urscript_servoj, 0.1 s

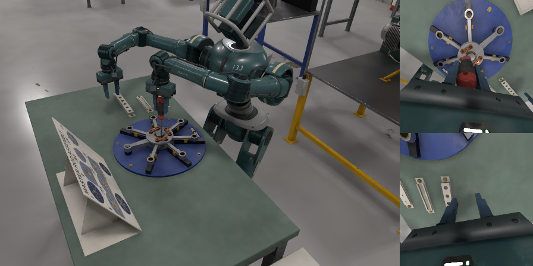R joints 104 78 -97 101 -86 96 -59, 413 -430 142, 0 0 -100, 99 -15 0, 42. L joints 108 -1 -88 75 106 -96 -88, 429 -85 221, 1 0 -100, 24 -97 1, 33. Torso joints 403. Base. Camera 1212 734 955, -63 -49 -60, -64 77 4
servoj([1.8202, 1.3642, -1.6951, 1.7640, -1.4947, 1.6765, -1.0215]) # right
rq_move(158) # right
servoj([1.8772, -0.0206, -1.5358, 1.3116, 1.8553, -1.6692, -1.5428]) # left
rq_move(177) # left
set_torso([0.403])
set_base([0.000, 0.000, 0.0000])

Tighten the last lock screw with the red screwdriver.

servoj([1.8209, 1.3630, -1.6948, 1.7619, -1.4941, 1.6778, -1.0223]) # right
servoj([1.8447, -0.0267, -1.5060, 1.3005, 1.8261, -1.6948, -2.0549]) # left
rq_move(255) # left
set_base([0.000, 0.000, -0.0004])
